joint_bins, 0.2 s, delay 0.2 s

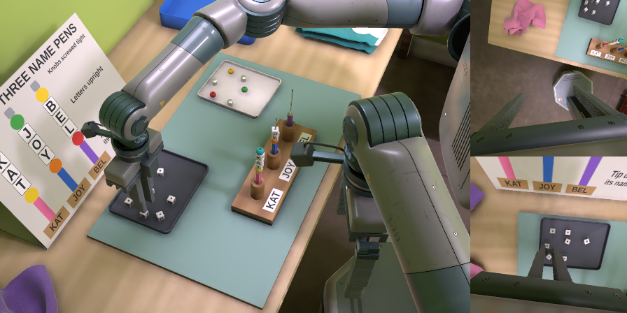R joints 95 0 -109 54 -74 78 -102, 727 38 61, -2 0 -100, -44 -90 1, 18. L joints 132 62 -94 133 127 -101 74, 364 301 332, 0 0 -100, 0 -100 0, 128. Torso joints 625. Base. Camera 513 771 1098, 2 -64 -77, -100 -3 0

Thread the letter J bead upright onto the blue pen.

128 128 128 128 128 128 128 35 128 128 128 128 128 128 128 255 128 128 128 128
